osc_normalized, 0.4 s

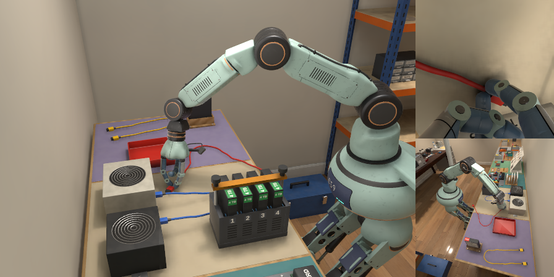R 596 -111 18, 16 27 -95, 49 82 31, 15, tips 0 28 102, 10 4 151, -8 2 149. Base. Camera 688 898 757, -18 -85 -49, -98 22 -2

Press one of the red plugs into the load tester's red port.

[-0.003, -0.001, 0.023, 0.000, 0.000, 0.000, 1.00, 0.000, 0.000, 0.000, -0.001, 0.002, 0.006, 0.000, 0.000, 0.000, 0.000, 0.000, 0.000]
